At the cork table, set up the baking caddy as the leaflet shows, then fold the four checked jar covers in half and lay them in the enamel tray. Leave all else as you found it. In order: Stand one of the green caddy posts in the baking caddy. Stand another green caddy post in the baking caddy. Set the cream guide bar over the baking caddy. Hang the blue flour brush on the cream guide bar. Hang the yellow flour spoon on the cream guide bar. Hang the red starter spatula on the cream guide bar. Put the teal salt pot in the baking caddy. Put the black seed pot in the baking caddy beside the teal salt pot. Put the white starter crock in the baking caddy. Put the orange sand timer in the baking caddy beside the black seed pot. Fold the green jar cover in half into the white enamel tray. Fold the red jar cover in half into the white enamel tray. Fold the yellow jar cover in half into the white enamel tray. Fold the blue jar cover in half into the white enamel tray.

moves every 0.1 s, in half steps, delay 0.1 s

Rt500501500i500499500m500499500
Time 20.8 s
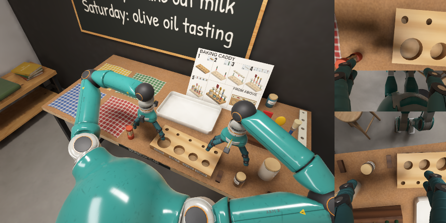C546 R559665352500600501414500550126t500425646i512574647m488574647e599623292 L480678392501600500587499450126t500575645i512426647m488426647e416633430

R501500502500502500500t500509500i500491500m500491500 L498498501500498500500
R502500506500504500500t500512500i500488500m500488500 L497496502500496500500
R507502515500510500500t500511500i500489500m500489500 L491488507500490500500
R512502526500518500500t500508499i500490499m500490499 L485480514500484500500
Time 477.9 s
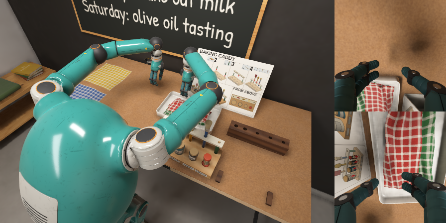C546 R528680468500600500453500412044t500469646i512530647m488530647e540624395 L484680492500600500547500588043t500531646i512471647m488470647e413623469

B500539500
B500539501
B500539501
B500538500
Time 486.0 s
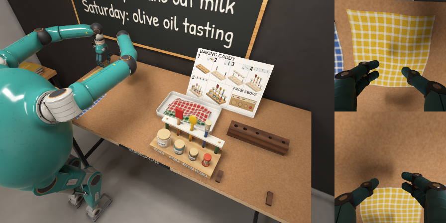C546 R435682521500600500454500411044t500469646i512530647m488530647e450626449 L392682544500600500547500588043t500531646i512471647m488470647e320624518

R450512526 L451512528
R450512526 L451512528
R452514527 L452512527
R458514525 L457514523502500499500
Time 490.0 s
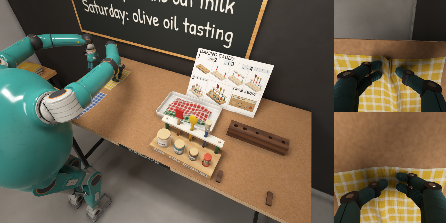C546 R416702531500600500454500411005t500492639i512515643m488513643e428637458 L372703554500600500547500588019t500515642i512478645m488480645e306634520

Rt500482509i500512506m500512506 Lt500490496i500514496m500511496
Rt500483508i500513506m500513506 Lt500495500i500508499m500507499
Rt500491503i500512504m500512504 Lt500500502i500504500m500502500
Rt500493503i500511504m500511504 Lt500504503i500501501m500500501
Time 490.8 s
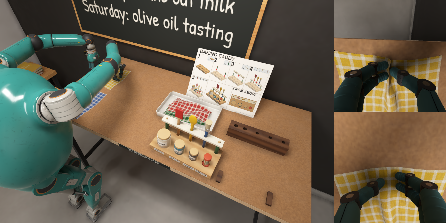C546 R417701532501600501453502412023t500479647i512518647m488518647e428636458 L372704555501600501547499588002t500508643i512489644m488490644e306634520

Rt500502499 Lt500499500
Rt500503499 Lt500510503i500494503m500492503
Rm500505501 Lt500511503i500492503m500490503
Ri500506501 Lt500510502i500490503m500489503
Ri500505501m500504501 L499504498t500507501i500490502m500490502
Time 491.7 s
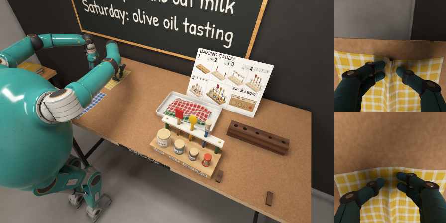C546 R416701532501600501453502412022t500481645i512520647m488520647e428636458 L372703555501600501547498588022t500521646i512482646m488482646e306634520

Rm500502500 Lt500499500
Ri500503501m500501500 Lt500499500i500494503
Lm500494502
R496504498i500502501m500500501 L498508497t500499500
R496500498498500501500t500497500i500506501m500503500 L496510498t500497500i500498502m500498501
R496500498t500488500i500516500m500513500 L496512498t500495500i500504500m500504500
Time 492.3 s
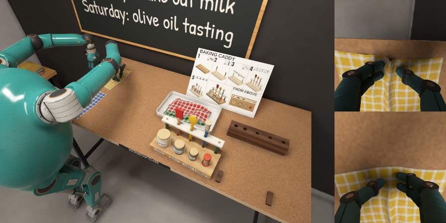C546 R416701531501600501453501412023t500480645i512520647m488520647e428636458 L372703555501600501547498588021t500519646i512482647m488480647e306634520

Rt500486500i500520499m500515499 Lt500495500i500505500m500505500
Ri500518499m500509500 Lt500495500i500505500m500505500
Rt500495500i500506500m500503500 Lt500495500i500505500m500505500
Ri500497500 Lt500495500i500502500m500505500
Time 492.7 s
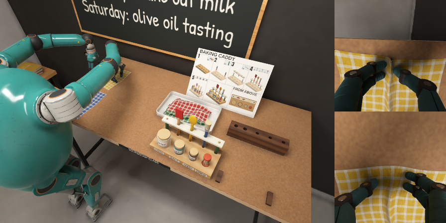C546 R416701531500600501453501412051t500467645i512538647m488533647e428636458 L372703555501600501547499588012t500514646i512485647m488483647e306634520

Ri500493500 Lt500495500i500499500m500501500
Lt500495500i500499500
Lt500495500
Lt500495500m500501500
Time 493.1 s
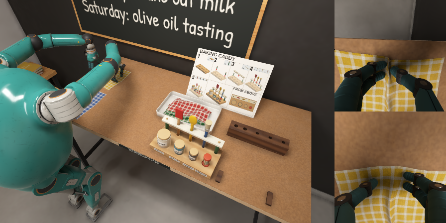C546 R416701531500600501453501412049t500467645i512533647m488532647e428636458 L372703555501600500547499588007t500508646i512485646m488483647e306634520

Lt500494500m500501500
Lt500496498i500503499m500503499
Lt500485492i500512496m500513496
Lt500476485i500520492m500521492
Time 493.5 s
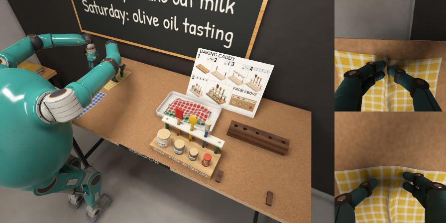C546 R416701531500600501453501412048t500467645i512532647m488532647e428636458 L372703555501600501547499588003t500504646i512485646m488483646e306634520

Lt500476483i500522490m500523490
hold
hold
Li500521491
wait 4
R500502503
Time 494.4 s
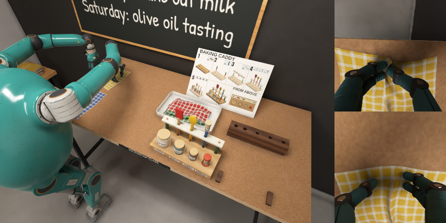C546 R416701531500600501453501412048t500467645i512532647m488532647e428636458 L372703555501600501547499588000t500501644i512487645m488485646e306634520

R500504503
hold
R501502502
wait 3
R501500502
R500498500m500499500
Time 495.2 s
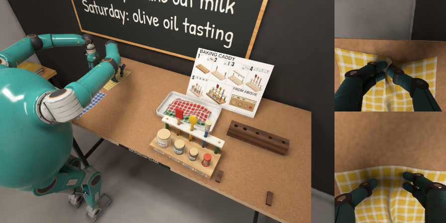C546 R416701531500600500453501412048t500467645i512532647m488532647e428636458 L372703555501600501547499588000t500501644i512487645m488485646e306634520

R499496498
R498498497
R495502496
R496506498
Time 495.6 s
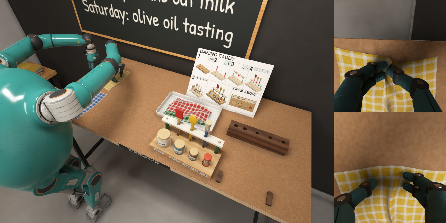C546 R415701531500600501453501412048t500467645i512532647m488532647e429636458 L372703555501600501547499588000t500501644i512487645m488485646e306634520

R497508500
R500508500
R501508502
R501510502m500501500
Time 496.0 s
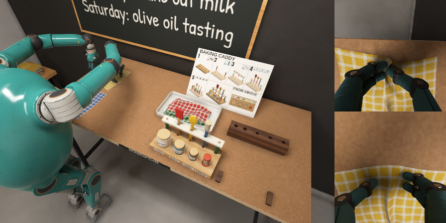C546 R415701530500600501453501412048t500467645i512532646m488531647e429636458 L372703555501600501547499588000t500501644i512487645m488485646e306634520

hold
hold
Rt500505500i500495500m500496500
hold
Rm500495500
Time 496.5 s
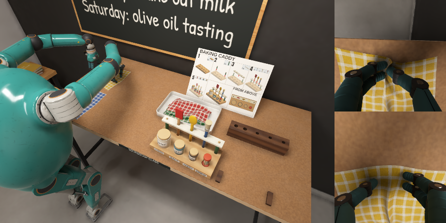C546 R415702530500600500453500412047t500468646i512532646m488531646e429636458 L372703555501600501547499588000t500501644i512487645m488485646e306634520

Rt500505500
Rt500505500m500495500
Rt500505500
Rt500506500i500500501m500495500
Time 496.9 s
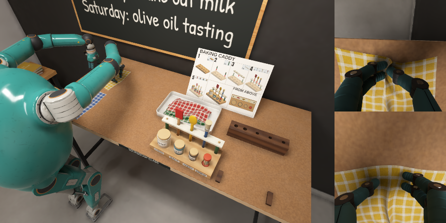C546 R415701530500600500453501412042t500471646i512531646m488528647e429636458 L372703555501600501547499588000t500501644i512487645m488485646e306634520

Rt500501499m500495500
hold
Rm500494500
Rt500499500i500501500
Rt500502500i500498500m500497500
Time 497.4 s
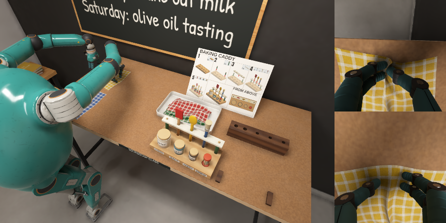C546 R415701530500600500453500412039t500472645i512530647m488526647e429636458 L372703555501600501547499588000t500501644i512487645m488485646e306634520

Rt500514496i500489497m500489496
Rt500504501i500495500m500499500
Rt500503501i500496500
Rt500501502i500501501
Rt500503501
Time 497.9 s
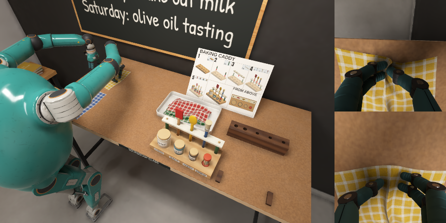C546 R415702530500600500453500412028t500480645i512528646m488523646e429636458 L372703555501600501547499588000t500501644i512487645m488485646e306634520

Rt500504500
Rt500505500
Rt500505500
Rt500505500i500500501
Rt500509497i500493499m500493499
Rt500519491i500484496m500484495
Rt500527484i500475492m500476491
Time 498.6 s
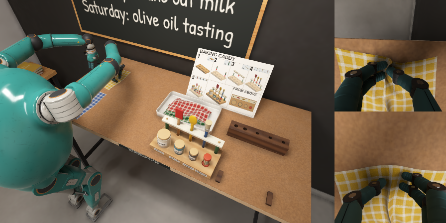C546 R415701530500600500453500412020t500488645i512528646m488523647e429636458 L372703555501600501547499588000t500501644i512487645m488485646e306634520

Rt500522487i500476493m500479492
Rt500513493i500484495m500485495
Rt500512494
Rt500513493i500488496m500485494
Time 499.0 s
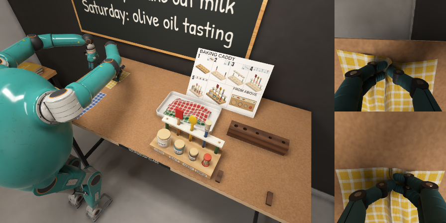C546 R415702530500600500453501412000t500501638i512513643m488511643e429637458 L372703555501600501547499588000t500501644i512487645m488485646e306634520

Rt500514492i500487495m500484493
Rm500483493
Rt500515492
hold
Rt500515491i500486494
R500504500t500514491i500486494
R500498500t500505497i500490497m500488496
R500494500498500501500t500488503i500500501m500501500
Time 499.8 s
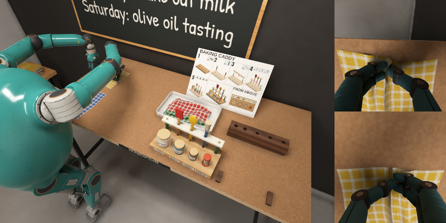C546 R415702530500600501453501412000t500502640i512513644m488511645e429636458 L372703555501600501547499588000t500501644i512487645m488485646e306634520

R501494502t500474506i500509503m500511502
Rt500473505i500512502m500514501
Rt500482503i500510502m500511502
Rt500494501i500504501
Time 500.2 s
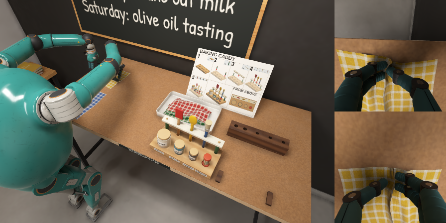C546 R415701530500600500453500412026t500478645i512521647m488521646e429636458 L372703555501600501547499588000t500501644i512487645m488485646e306634520

Ri500501500m500501500
R500504500
R500506500
R501510502
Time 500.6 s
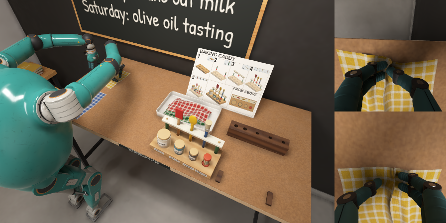C546 R415701530500600500453500412030t500476646i512523647m488523646e429636458 L372703555501600501547499588000t500501644i512487645m488485646e306634520

R500510503
R500512500
hold
R500512500i500499500
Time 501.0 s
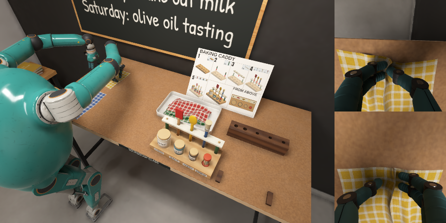C546 R415701530500600501453501412030t500476645i512523646m488523646e429636458 L372703555501600501547499588000t500501644i512487645m488485646e306634520

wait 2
Rt500505500i500495500m500496500
hold
Rm500496500
Rt500500499i500499500m500496500
Rm500496500
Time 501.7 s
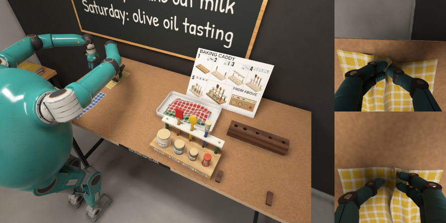C546 R415701530500600501453501412027t500477646i512524647m488519646e429636458 L372703555501600501547499588000t500501644i512487645m488485646e306634520

Rm500496501
Rm500496500
Rt500499500m500495500
Rt500501500i500499500m500498500
Rt500513496i500490497m500490496
Rt500524490i500482494m500482492
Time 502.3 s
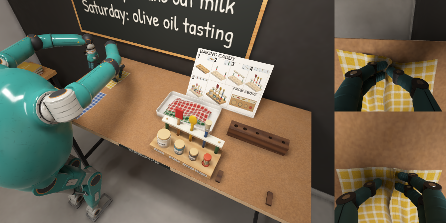C546 R415702530500600500453500412023t500478645i512521646m488515646e429637458 L372703555501600501547499588000t500501644i512487645m488485646e306634520

Rt500528487i500478492m500478490
Ri500481493m500484493
Rt500514494i500487496m500486495
Ri500489496
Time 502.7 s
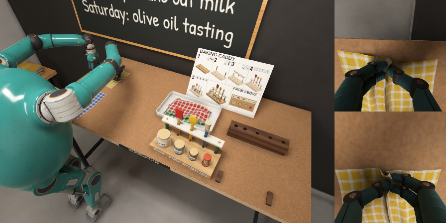C546 R415702530500600500453500412000t500494640i512508642m488504643e429637458 L372703555501600501547499588000t500501644i512487645m488485646e306634520

Rt500514493i500489496m500485494
Rt500516492i500487495m500484493
Rm500483493
hold
Rt500517491i500486494m500482492
Rt500518490m500482491
Ri500486493
R500506503i500485493 L498508501
R500504503m500481491 L498504501
R500498503 L500500503
R500492503 L500494503
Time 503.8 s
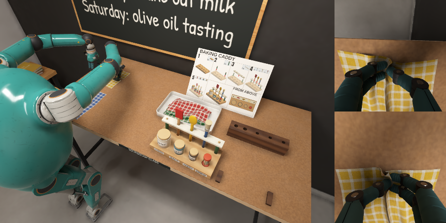C546 R415702530500600500453500412000t500493641i512506644m488504644e429637458 L372703555501600501547499588000t500501644i512487645m488485645e306634520

R501488502t500519489m500481490 L498488501
R500484500 L499484498
R500484500 L500484497
R500486500 L500484500
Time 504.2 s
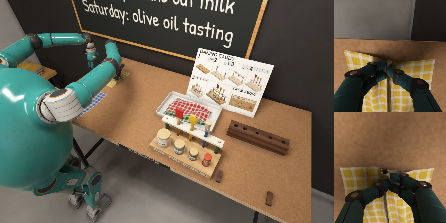C546 R414699530500600500453500412000t500494641i512506644m488503645e430635458 L372700555501600501547499588000t500501644i512486646m488487645e305632520

R500486500 L501486502m500520491
R500482500 L500484500t500479485
R500480500 L500480500
R500478500 L500478500
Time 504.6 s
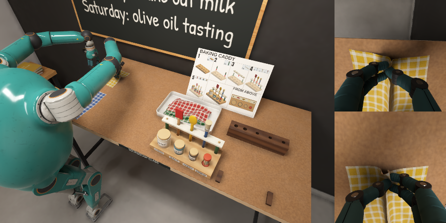C546 R414695531500600500453500412000t500494641i512506644m488503645e430633458 L372697555501600501547499588000t500499643i512489645m488488645e305630520

R499476498 L499476498
R499474498502500499500 L499474498
R500474500 L500474497
R500474500 L502474499
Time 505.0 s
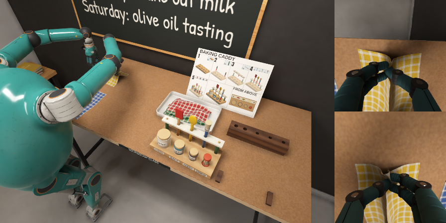C546 R414690530500600501453501412000t500494641i512506644m488503645e432630457 L372691555501600501547499588000t500499643i512489645m488488645e305628520

R500476500 L500474500
R497476500 L500474500
R497474500 L502474499502500499500
R499472498 L499474498
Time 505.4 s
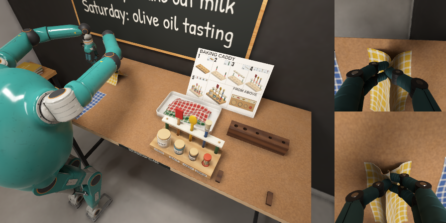C546 R414685530500600501453501412000t500494641i512506644m488503645e432628457 L372686554501600501547499588000t500499643i512489645m488488645e304626520

R500470500502500499500e504476499 L499472498
R500468500 L499468498
R499466498502500499500 L500466497502500499500
R499466498 L499464498
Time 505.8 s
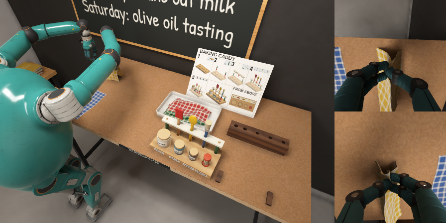C546 R414677530501600502453502412000t500494641i512506644m488503645e433622457 L372678554502600502547498588000t500499643i512489645m488488645e303622520

R499464498 L499466498
R499464498502500499500 L499464498503500500500
R500466497 L499466498
R500466497 L499466498
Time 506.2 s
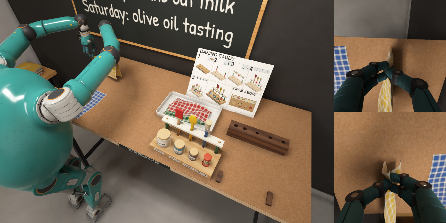C546 R414669530502600503453503412000t500494641i512506644m488503645e433618457 L372671554502600504547496588000t500499643i512489645m488488645e303618520

R500470500502500499500 L499468498
R500474500 L500474500502500499500
R500482500 L500484500
R500490500 L500492500
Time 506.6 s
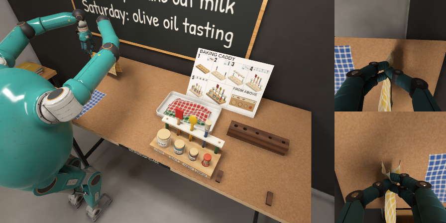C546 R414663529503600504454505412000t500494641i512506644m488503645e433615456 L372664554502600505547495588000t500499643i512489645m488488645e303616519

hold
hold
hold
hold
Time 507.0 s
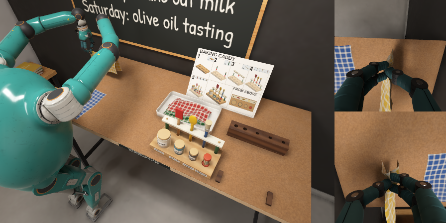C546 R414662529502600504453504412000t500494641i512506644m488503645e433615456 L372664554502600505547495588000t500499643i512489645m488488645e303616519

hold
hold
R503500498 L503500498
R508500494 L509498493
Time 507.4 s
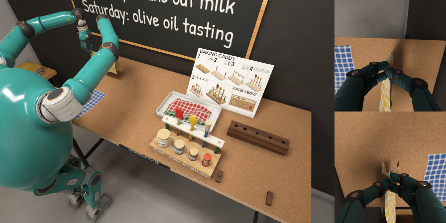C546 R414662529503600504454504412000t500494641i512506644m488503645e433615456 L372664553502600505547495588000t500499643i512489645m488488645e303616519

R522500486 L522498486
R534498479502500499500 L531498478502500499500
R543496474 L540498474
R545496473e549492472 L545496470502500499500
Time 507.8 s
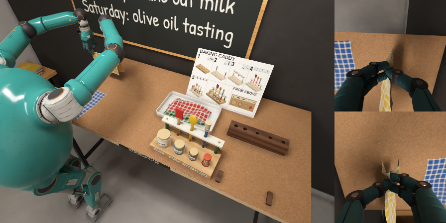C546 R419662526503600505454506412000t500494641i512506644m488503645e439615454 L377663550503600505547494588000t500499643i512489645m488488645e305616519

R546498472502500499500 L545496470
R546496472 L545496470502500499500
R546498472 L545498470502500499500
R546496472501500502500 L545498470502500499500
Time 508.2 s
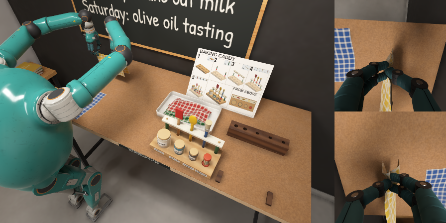C546 R430661519504600506454507412000t500494641i512506644m488503645e452615446 L388662542504600506547493588000t500499643i512489645m488488645e314615518

R546496472503500500500 L545496470502500499500
R546496472 L547496469502500499500
R546496472 L545496470502500499500
R546498472 L544498471502500499500
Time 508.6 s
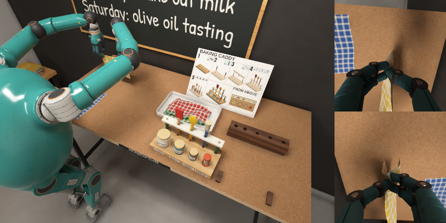C546 R441660513504600507453508412000t500494641i512506644m488503645e461615439 L398662536504600508547491588000t500499643i512489645m488488645e323615517

R542498473502500499500 L542498473502500499500
R537498476e527492466 L537498476
R526498485 L525498483
R512498493 L514498492
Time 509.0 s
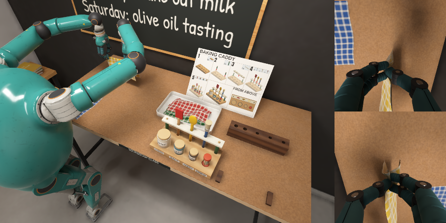C546 R449660508504600508454509412000t500494641i512506644m488503645e466614433 L406661531505600508546490588000t500499642i512489645m488488645e330614515

hold
R502500499
hold
hold
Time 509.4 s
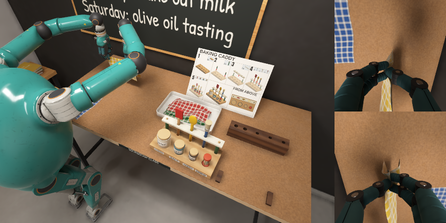C546 R449660507504600508454509412000t500494641i512506644m488503645e467614432 L407661531505600508546490588000t500499642i512489645m488488645e330614514

hold
hold
hold
B500498500
B500495500
